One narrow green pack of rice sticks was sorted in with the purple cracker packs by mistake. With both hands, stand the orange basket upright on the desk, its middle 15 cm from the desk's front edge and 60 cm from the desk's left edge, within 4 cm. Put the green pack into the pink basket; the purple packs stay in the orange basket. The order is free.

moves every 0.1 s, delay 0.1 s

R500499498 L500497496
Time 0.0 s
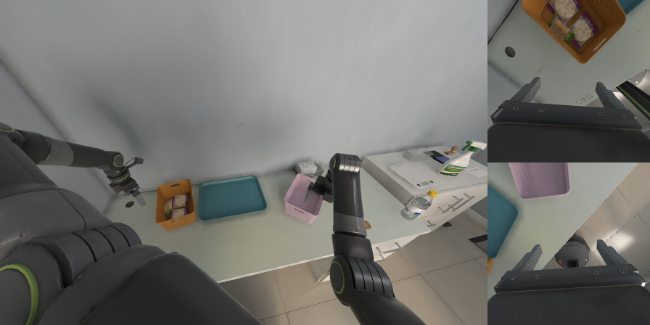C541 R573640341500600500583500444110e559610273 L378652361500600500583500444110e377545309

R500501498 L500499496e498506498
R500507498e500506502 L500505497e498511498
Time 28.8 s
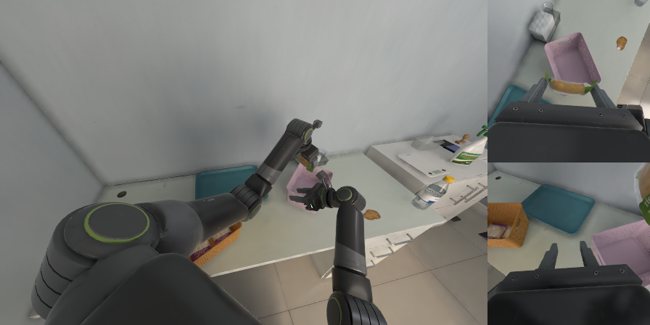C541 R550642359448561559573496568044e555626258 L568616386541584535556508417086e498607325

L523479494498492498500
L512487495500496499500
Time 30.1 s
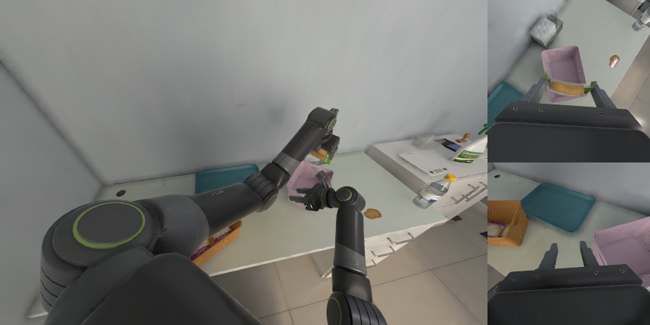C541 R550642359448561559573496568044e555625258 L579607386539584537566502425086e507597325

R500525498e502521500 L500525498e500521500
R499525498e502520500 L499525498e500522499
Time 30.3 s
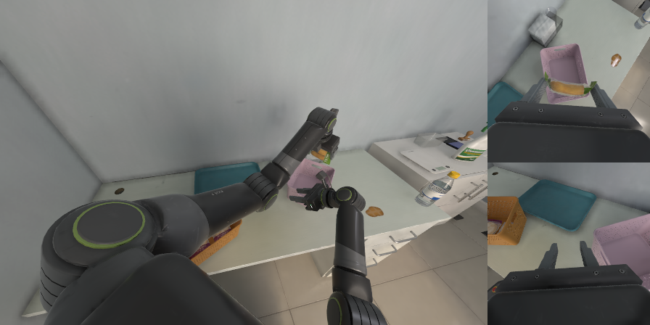C541 R550643359448561559573496568044e555626258 L579608386540584537566502425086e507598325

R499522499e502519501 L499522498e500519500
R499518499e503518502 L500518498e501517501
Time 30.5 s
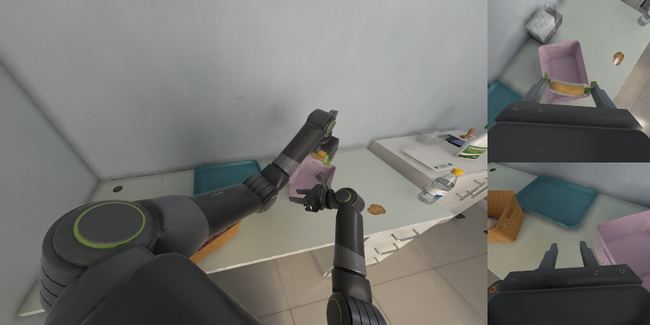C541 R550644359448561559573496568044e555625258 L579609385539584537566502425086e507597324

R500518499e503519502 L500518499e501517501
R500519499e503519502 L499518499e501517502
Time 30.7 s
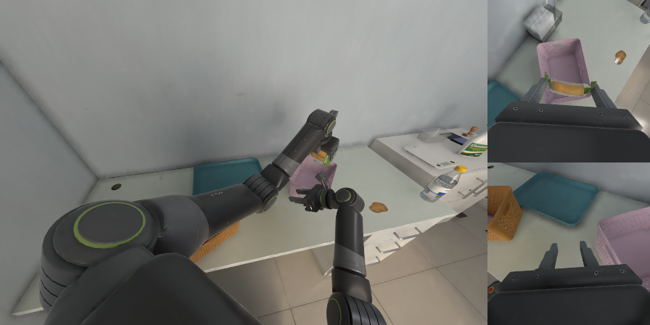C541 R550644359448561559573496568044e555625258 L579608385540584538566502425086e507597324

R500520499e503519501 L499519499e501518501
R500520499e502519501 L499519499e501518501
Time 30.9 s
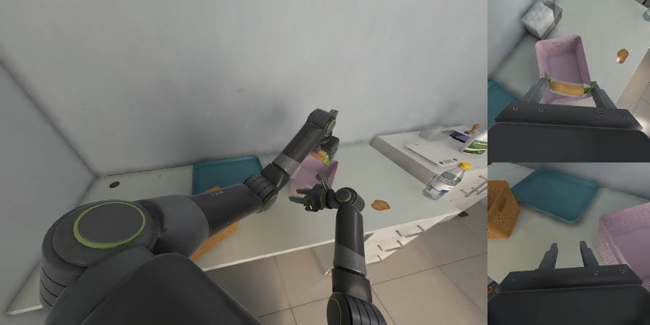C541 R550644359448561559573496568044e555626258 L579608386540584538566502425086e507598325

R500519498e502519501 L499519498e501518501
R499518498e502519501 L500519498e501518501
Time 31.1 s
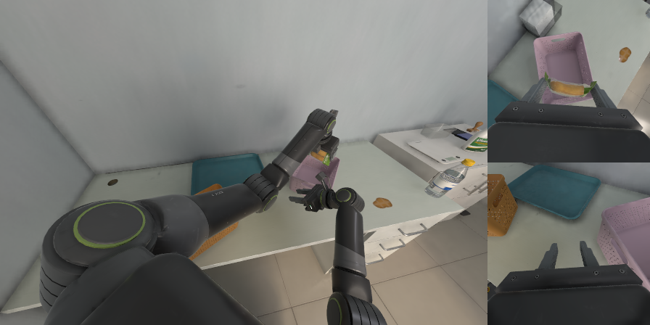C541 R550644359448561559573496568044e555626258 L579608386540584538566502425086e507598325

R499519499e502519502 L500520498e501518501
R500520499e503519502 L500520499e501518501
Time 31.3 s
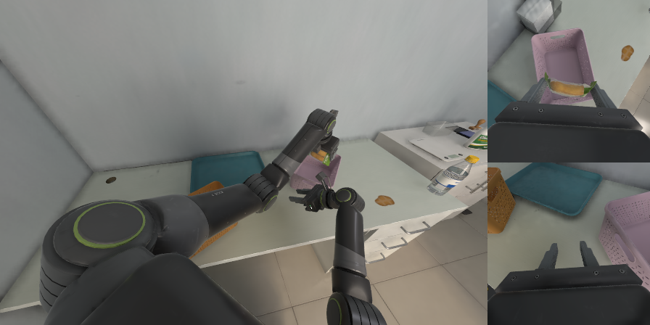C541 R550643359448561559573496568044e555625258 L579608385540584537566502425086e507597325

R500520499e503519501 L499519499e501518501
R500519499e502519501 L499518499e501518501
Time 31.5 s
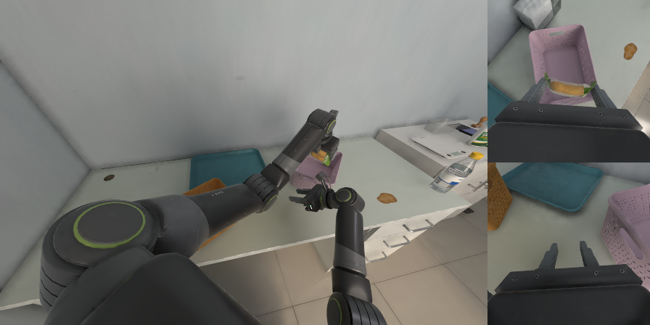C541 R550644359448561559573496568044e555625258 L579608386540584537566502425086e507597325

R499516499e502519502 L499516499e501517502
R499511499e502516503 L499512499e502513502
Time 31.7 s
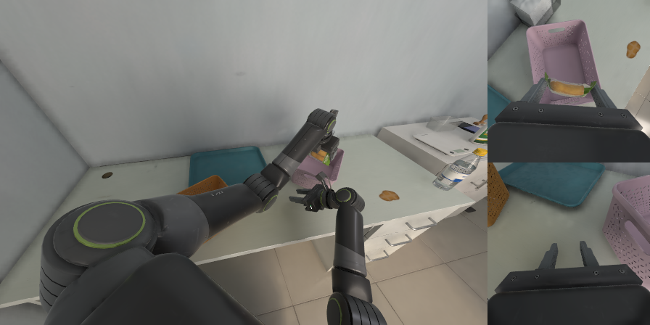C541 R550643359448561559573496568044e555625258 L579608386540584538566502425086e507597325

R500505499e503508502 L500505499
hold
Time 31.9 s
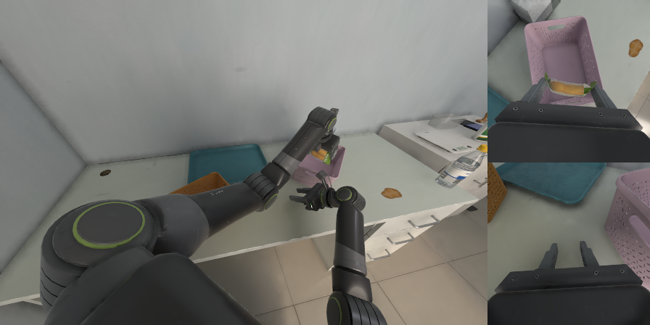C541 R550642359448561559573496568044e555625259 L579607386539584537566502425086e507597325

L499499498
L499500498
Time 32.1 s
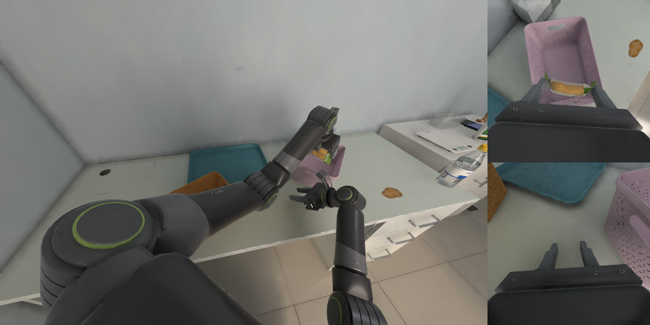C541 R550642359448561559573496568044e555625259 L579606386540584538566502425086e507597325

hold
hold
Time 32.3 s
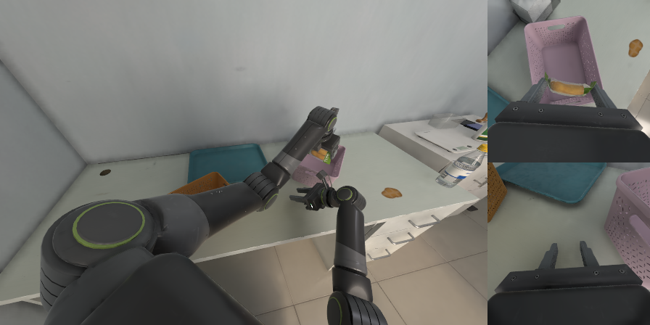C541 R550642359448561559573496568044e555625259 L579606386540584537566502425086e507597325

L500501499
L502511502
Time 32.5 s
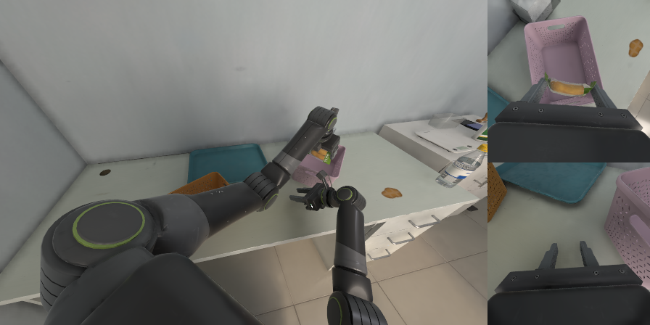C541 R550642359448561559573496568044e555625259 L579607386540584537566502425086e507597325

L505522507
L508532510
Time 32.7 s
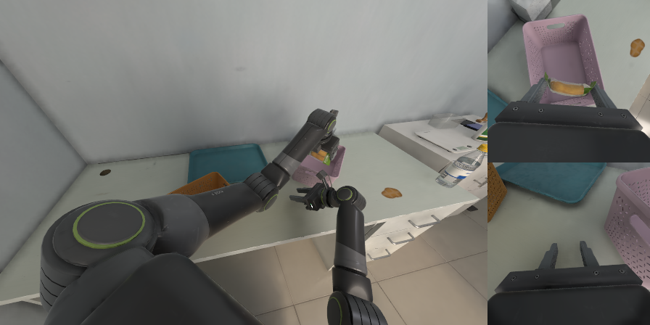C541 R550642359448561559573496568044e555625259 L580610387540584537566502425086e507597325

L510537511
L511539510
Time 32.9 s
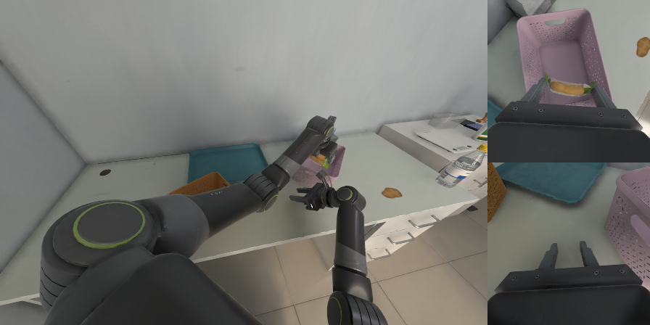C541 R550642359448561559573496568044e555625259 L582618389539584537566502425086e507598325

L511537510501499500500
L509531508
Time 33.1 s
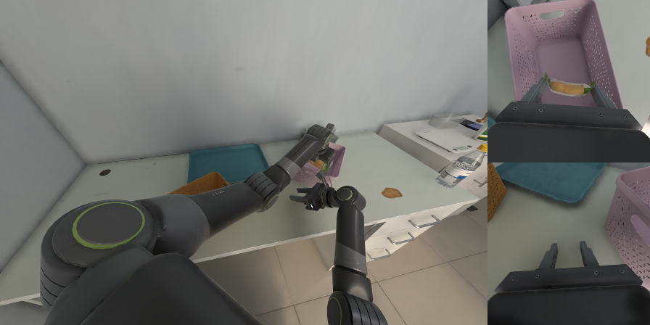C541 R550642359448561559573496568044e555625259 L584627392539584537567502425086e508597325

L507525506
L506521505
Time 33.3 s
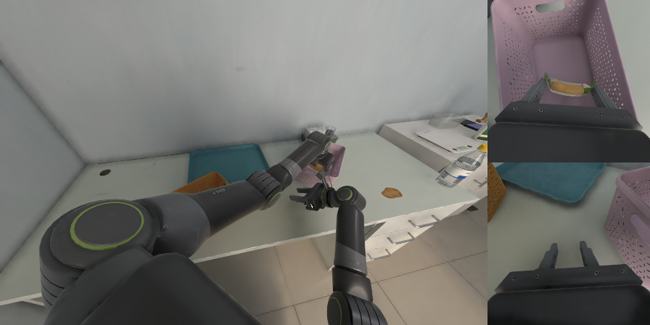C541 R550642359448561559573496568044e555625259 L586634394539584538567503426086e509595325

L505518504
L502510501
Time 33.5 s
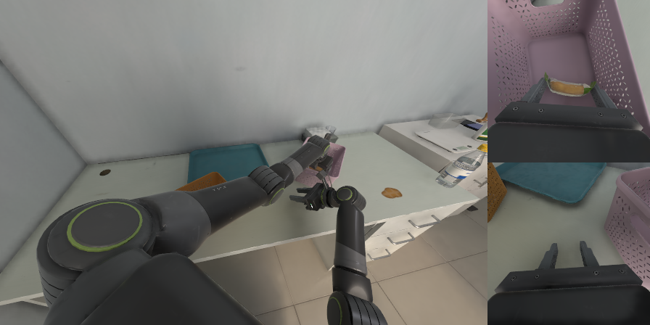C541 R550642359448561559573496568044e555625259 L588640396539584538567503426086e512589326

hold
hold
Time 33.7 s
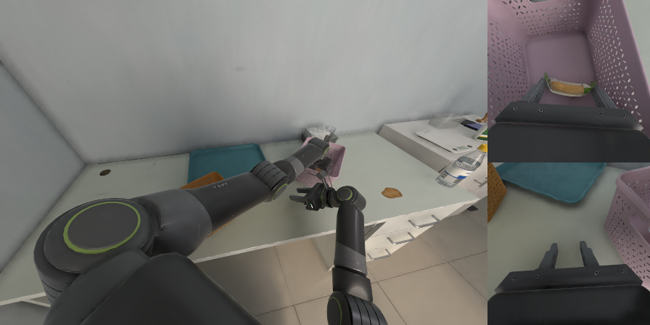C541 R550642359448561559573496568044e555625259 L589640396539584538567503426086e512587326

hold
hold
hold
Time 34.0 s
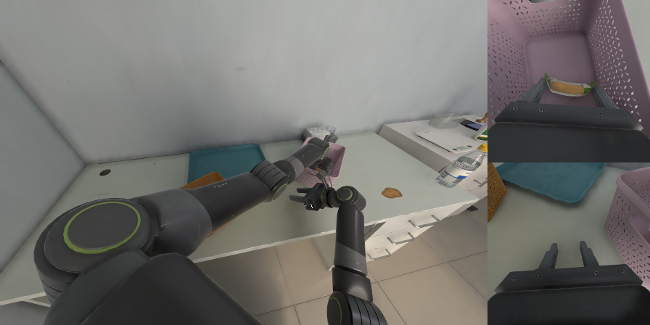C541 R550642359448561559573496568044e555625259 L589640396539584538567503426086e513587326

hold
L497498497500500500524
hold
L498499497
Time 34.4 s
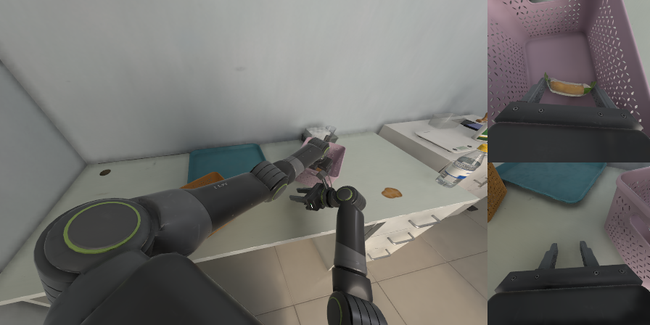C541 R550642359448561559573496568044e555625259 L589640396539584538567503426086e512588326

hold
hold
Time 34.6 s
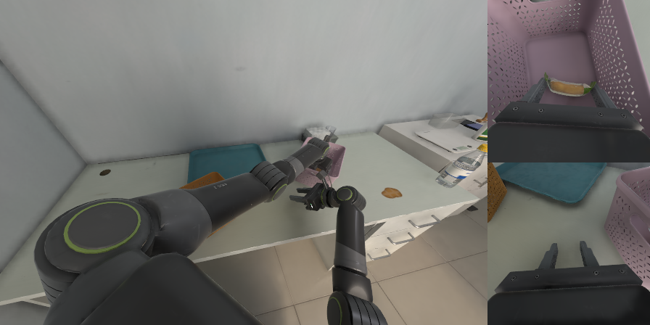C541 R550642359448561559573496568044e555625259 L589640396539584538567503426086e512588326

hold
hold
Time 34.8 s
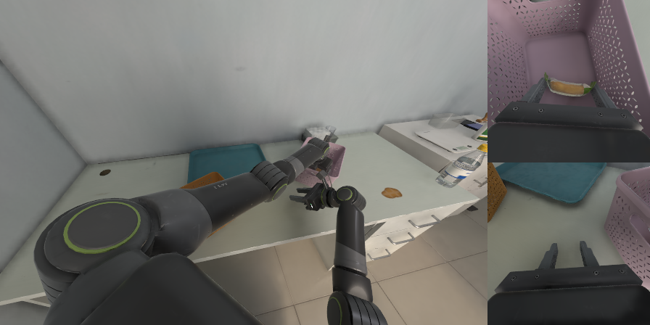C541 R550642359448561559573496568044e555625259 L589640396539584538567503426086e513587326

hold
hold
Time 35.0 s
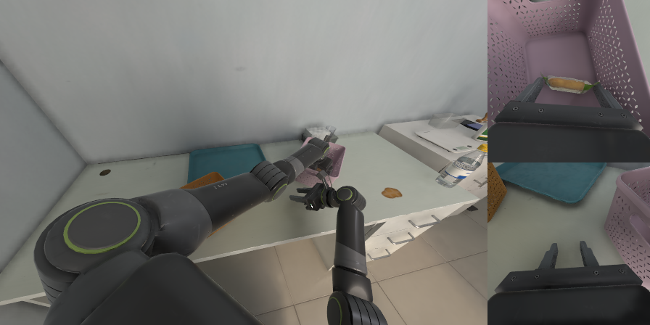C541 R550642359448561559573496568044e555625259 L589640396539584538567503426107e513587326

hold
L496493496
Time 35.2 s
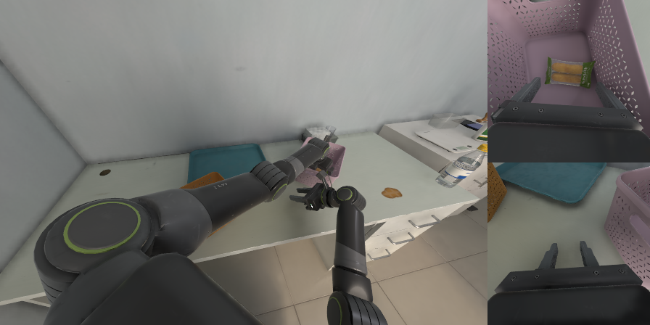C541 R550642359448561559573496568044e555625259 L589640396539584538567503426110e513587326

L493483493
L491473490
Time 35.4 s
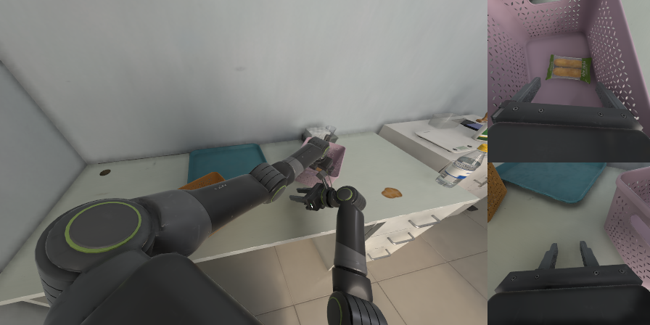C541 R550642359448561559573496568044e555625259 L588639396539584538567503426110e512589326

L489466488
L488462487
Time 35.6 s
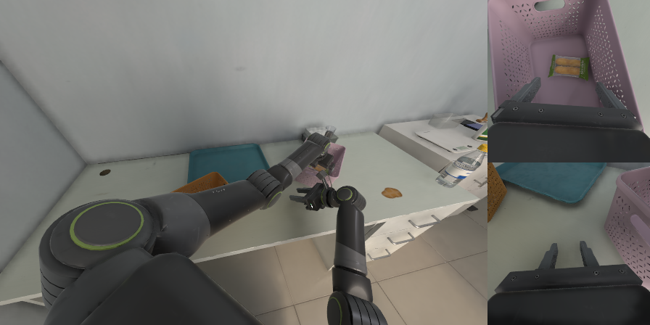C541 R550642359448561559573496568044e555625259 L585630393539584538567502426110e509596324

L488461488
L488461488
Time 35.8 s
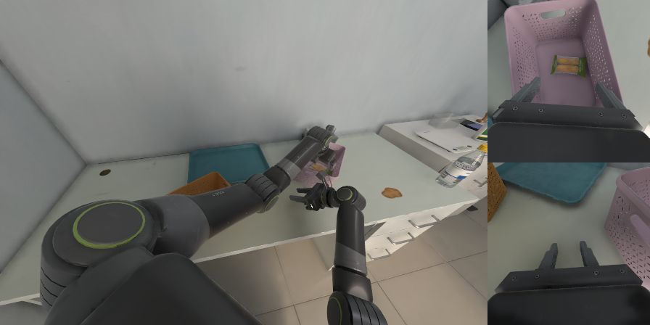C541 R550642359448561559573496568044e555625259 L583624391539584538567503426110e508598324

L488461488
L490465489
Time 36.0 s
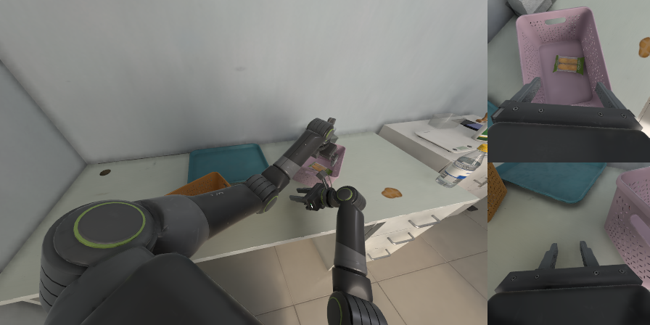C541 R550642359448561559573496568044e555625259 L581615389539584538567502426110e507598324

L492470491
L494480494
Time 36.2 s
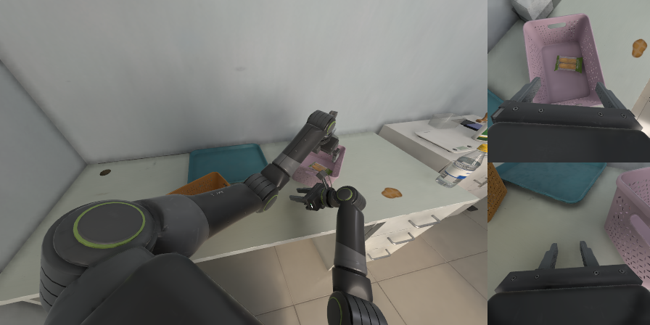C541 R550642359448561559573496568044e555625259 L579608386539584538567502426110e507598325

L497491497
hold
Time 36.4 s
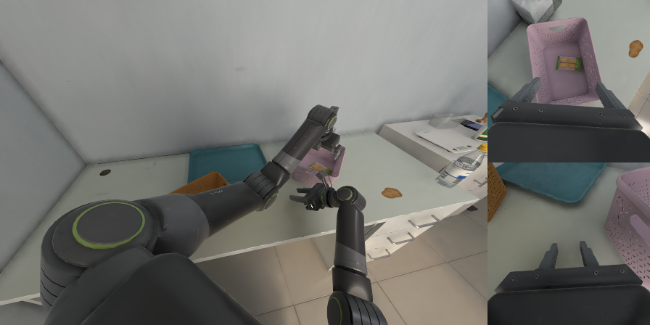C541 R550642359448561559573496568044e555625259 L578605386539584538567503426110e507597325

hold
hold
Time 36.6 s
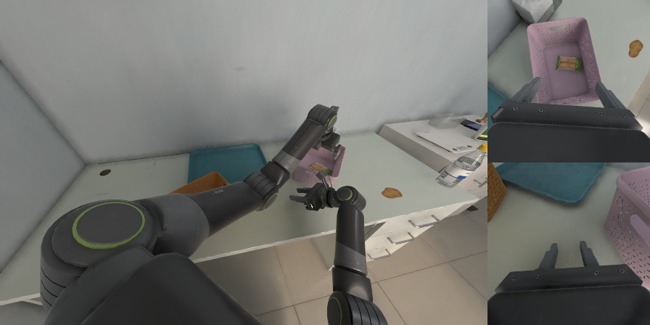C541 R550642359448561559573496568044e555625259 L578605386539584538567503426110e507597325

hold
hold
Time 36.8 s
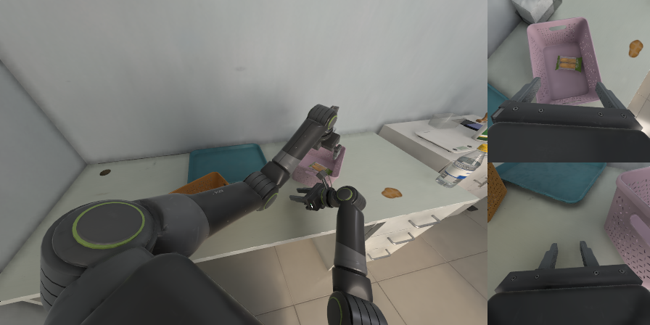C541 R550642359448561559573496568044e555625259 L578605386539584538567503426110e507597325

hold
hold
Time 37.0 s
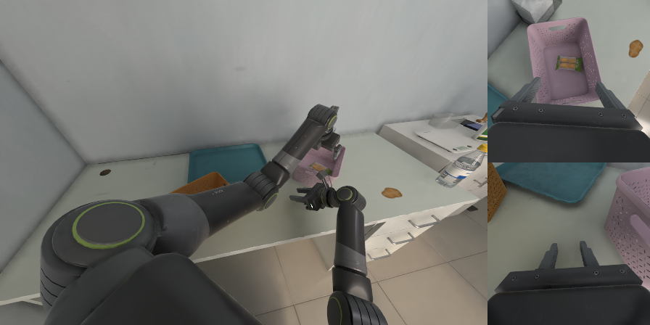C541 R550642359448561559573496568044e555625259 L578605386539584538567503426110e507597325

hold
hold
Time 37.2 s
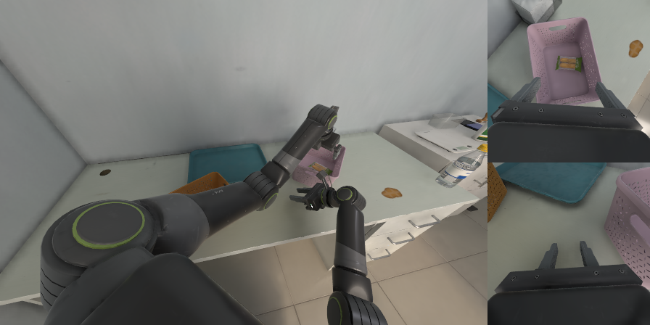C541 R550642359448561559573496568044e555625259 L578605386539584538567503426110e507597325

done
